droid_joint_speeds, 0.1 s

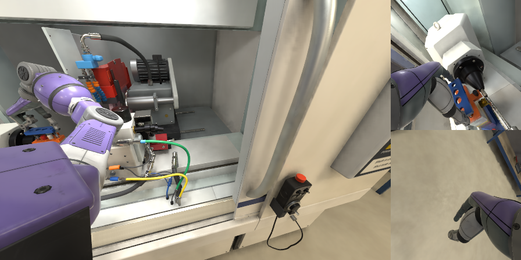R joints -26 11 12 86 -5 -51 33, 60 -372 640, -48 4 -88, 68 -62 -39, 13, tips 14 27 125, 15 67 125, 6 43 74, -10 40 66. L joints 80 53 65 60 -79 -85 32, 59 804 1194, -1 1 -100, 76 -65 -1, 59, tips 15 4 125, 15 -96 126, 6 -45 63, -10 -43 56. Torso joints 539. Base. Head 37 31. Camera 75 54 1457, 68 52 -52, 60 -80 0

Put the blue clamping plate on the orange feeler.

[0.00, 0.00, 0.00, 0.00, 0.00, 0.00, 0.00, 0.87, 0.000, 0.000, 0.000, 0.000, 0.000, 0.000, 0.000, 0.000, 0.000, 0.000, 0.000, 0.000, -0.04, 0.00, 0.06, 0.00, 0.01, 0.03, 0.00, 0.54, 0.000, 0.000, 0.000, 0.000, 0.000, 0.000, 0.000, 0.000, 0.000, 0.000, 0.000, 0.000, 0.000, 0.000, 0.000, 0.00, 0.00, 0.00]
